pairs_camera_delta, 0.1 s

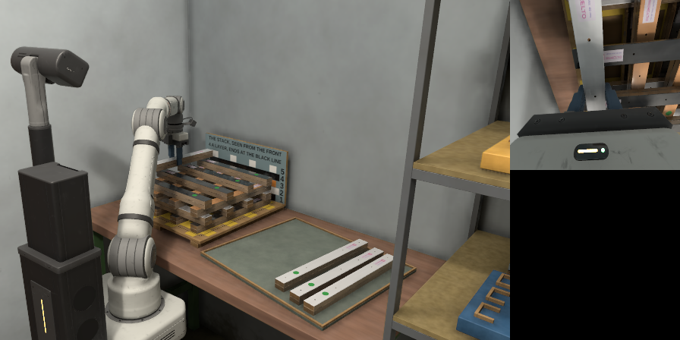R -316 -36 1836, -2 96 29, 76 21 -62, 34. Base. Camera 694, 2 -95 -30

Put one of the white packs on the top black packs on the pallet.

position x=+0 y=+9 z=+3 grip=-34 | base forward=+0 left=+0 turn_left=+0.0
